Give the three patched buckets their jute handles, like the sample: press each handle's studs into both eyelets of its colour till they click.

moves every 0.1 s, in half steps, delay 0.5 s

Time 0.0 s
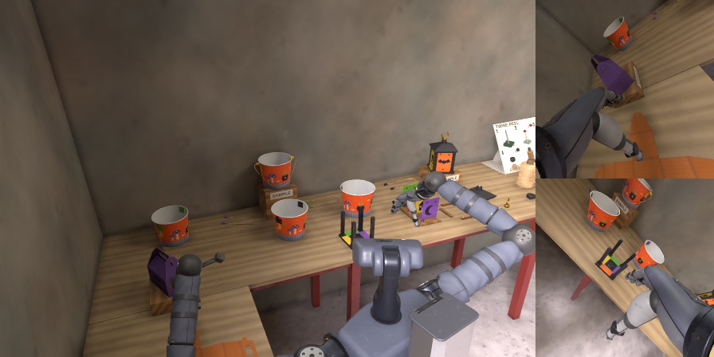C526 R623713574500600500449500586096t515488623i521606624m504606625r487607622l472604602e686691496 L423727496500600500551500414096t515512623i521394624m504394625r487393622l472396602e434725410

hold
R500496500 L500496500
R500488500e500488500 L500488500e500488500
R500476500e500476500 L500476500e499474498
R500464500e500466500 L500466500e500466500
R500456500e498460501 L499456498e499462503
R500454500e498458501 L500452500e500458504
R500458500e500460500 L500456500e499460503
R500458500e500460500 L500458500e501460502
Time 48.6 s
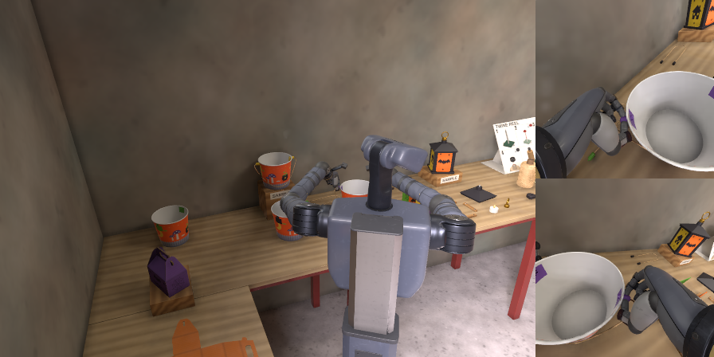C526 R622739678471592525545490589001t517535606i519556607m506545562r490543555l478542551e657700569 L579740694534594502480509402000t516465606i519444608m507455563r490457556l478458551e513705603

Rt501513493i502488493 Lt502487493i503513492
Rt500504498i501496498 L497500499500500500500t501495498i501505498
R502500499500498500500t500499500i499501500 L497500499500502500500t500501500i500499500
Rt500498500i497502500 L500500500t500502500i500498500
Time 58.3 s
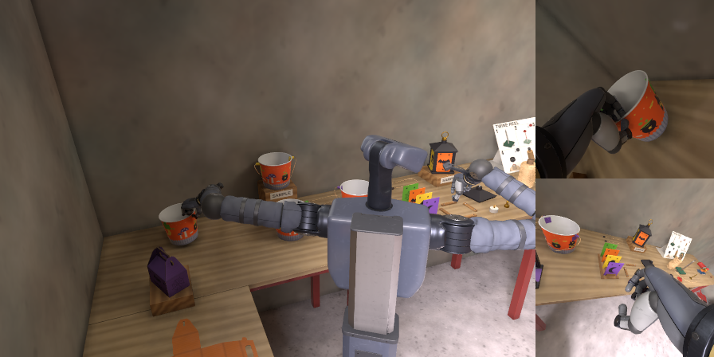C526 R672697583483597515530491595015t517526606i517568608m506543574r490541566l479539560e715680488 L399732632476597510588526461000t518462606i519450608m506457568r490460561l479460555e444669541

L567500469500506500500m500499498r499499499l500499499
L567500467
L568500466499504498500
L569500468499506498500m500499500r500498499l500499499
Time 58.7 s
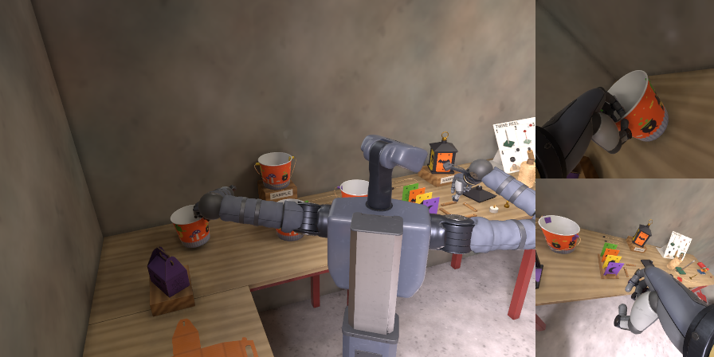C526 R672697583483597515530491595015t517526606i517568608m506543574r490541566l479539560e715680488 L414732625477597511587526458000t517461606i519450608m506457565r491460558l479460553e444664533

L569500468
L567500469500504500500
L567500469500506500500
L567502467
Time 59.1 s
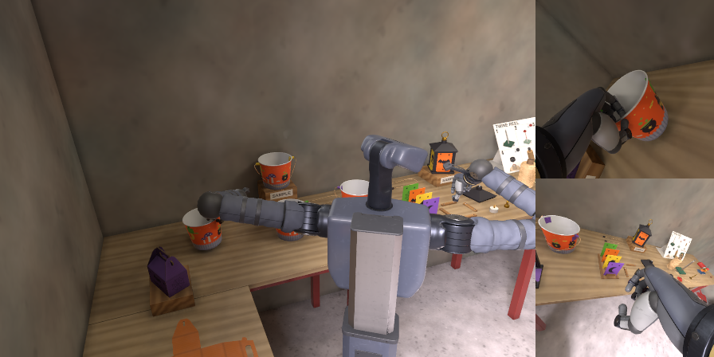C526 R672697583483597515530491595015t517526606i517568608m506543574r490541566l479539560e715680488 L429732617477597512585526455000t517461606i519450608m506456563r490459557l478459552e444660528

L561504470498504501500
L554510477498504501500
L539518483499504498500
L524522489
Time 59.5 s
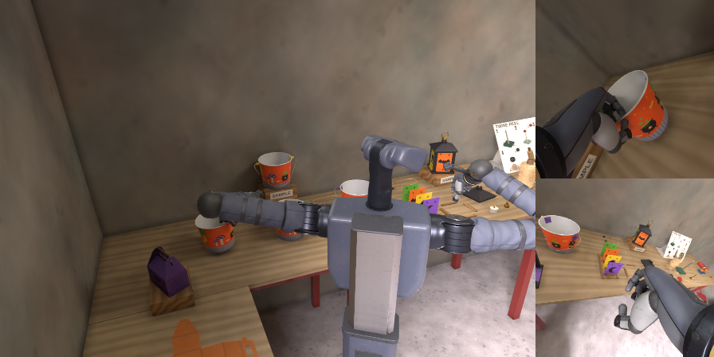C526 R672697583483597515530491595015t517526606i517568608m506543574r490541566l479539560e715680488 L444732611478597513584526452000t517461606i519450608m506455563r490457556l478458551e445658525

L510522494
L503520498
L500514500
L498508501
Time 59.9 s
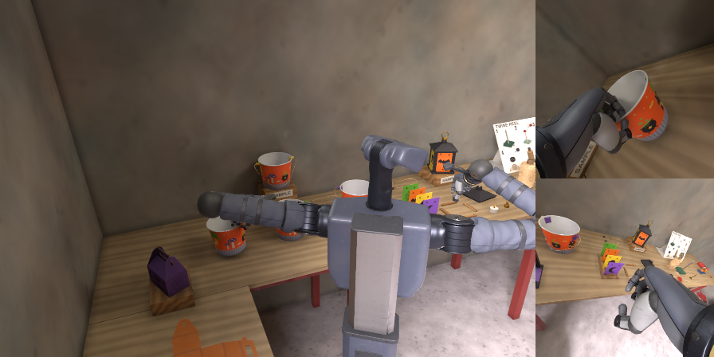C526 R672697583483597515530491595015t517526606i517568608m506543574r490541566l479539560e715680488 L457734605478597513582526449000t517461606i519450608m506455563r490457556l478458551e445658526

hold
hold
hold
L500502500t501496498i501504498
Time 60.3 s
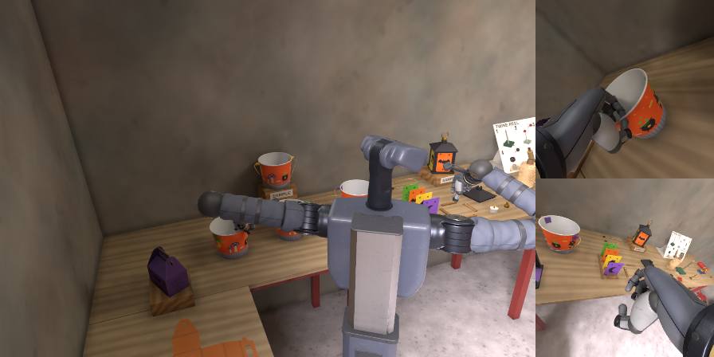C526 R672697583483597515530491595015t517526606i517568608m506543574r490541566l479539560e715680488 L459738604479597513582525449000t517461606i519450608m506455563r490457556l478458551e445660529

L500504500t500501500i500501500
Lt500502500i500499500
Lt500503500i499497500
L500496500t500504500i499496500
L500486500t500508500i499489500m500500502r500501502l500501501e499502489
L502468499t499511500i498484500m500502506r500503503l501502505
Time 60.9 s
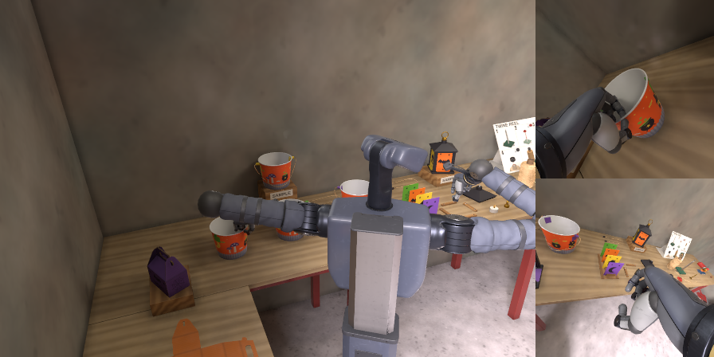C526 R672697583483597515530491595015t517526606i517568608m506543574r490541566l479539560e715680488 L459739604478597513582525449000t518461606i520450608m506455563r490457556l478458551e444660530

L502452499m500501504r500501505l500501503
R502500499 L505436502500502500500t500504501i499493500m500500506r500501503l501502505
R506500499 L514424508502508499500m500500506r500500502l500501504
R515500498500504500500 L532418521501518497500r500499504
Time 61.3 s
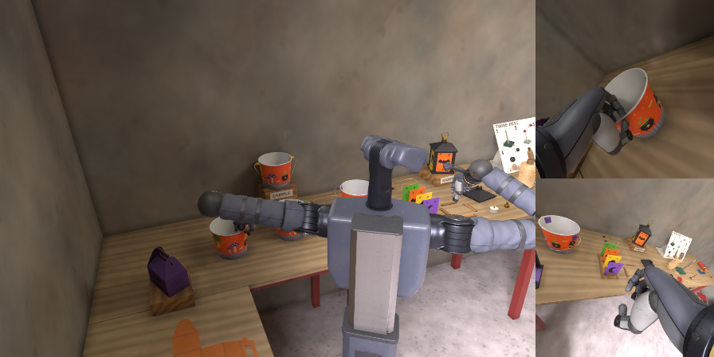C526 R672697583483597515530491595015t517526606i517568608m506543574r490541566l479539560e715680488 L459739604479597513582525449000t517465606i519446608m506455563r490457556l478458551e444660530

R524498498498508501500 L553418532500528496500m500500503r500500504
R530498497498512501500 L575424548501538493500m500500502r500500503l501500501
R537498497496512500500 L590432558501546490500l501500501
R542500497496514500500 L596438561501550490500r500501501
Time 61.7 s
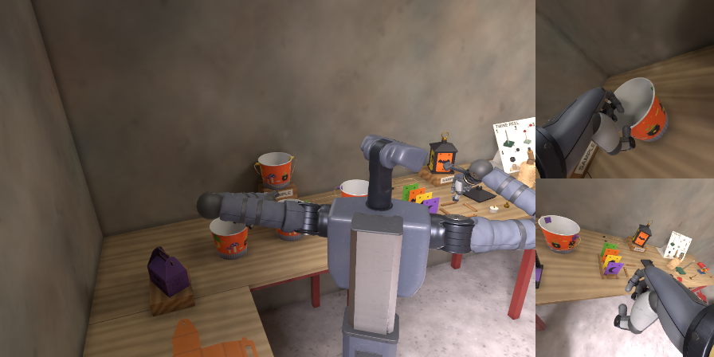C526 R672697583483597515530491595015t517526606i517568608m506543574r490541566l479539560e715680488 L460727604479597514581525448016t517475606i517432608m506456569r490459561l478460556e445658525

R541500495497514502500 L598440560501552490500
R543498494497514502500 L604448551499554489500r500501501
R545498495497514502500 L610460537499554489500
R544498496497514502500 L616478520497554490500
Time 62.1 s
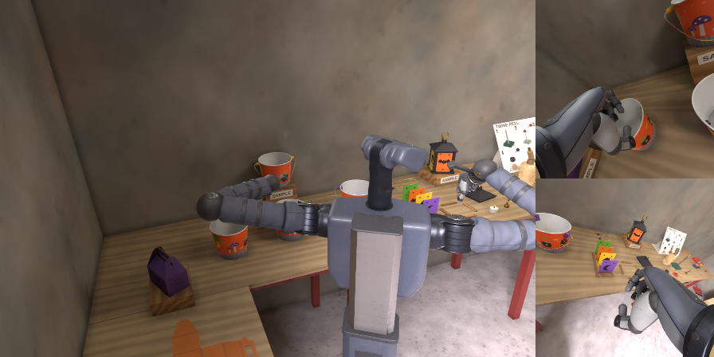C526 R678697582484598515536492593015t517526606i517568608m506543574r490541566l479539560e715680486 L473710612487597518568522430016t517474607i517432608m506456574r490459564l479461559e445659523

R544498496497516502500 L624492504497554490500
R545498495497516502500 L628502495494556490500
R544498493497514502500 L628506490492554491500
R541498495498512501500 L613506489493548492500
